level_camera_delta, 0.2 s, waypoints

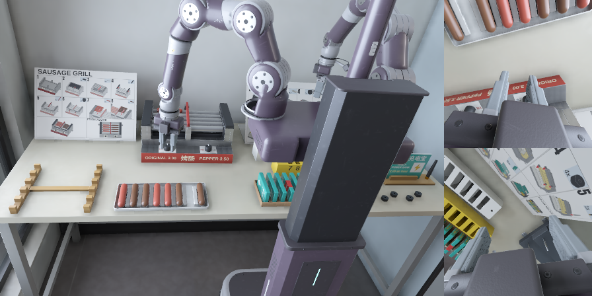R 486 510 1347, 0 100 1, 39 0 92, 94. L -132 651 1008, -2 100 0, -96 -2 28, 30. Base. Camera 1610, 6 53 84, 99 -10 0

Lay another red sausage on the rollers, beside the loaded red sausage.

R500500500 L506520455500480499500
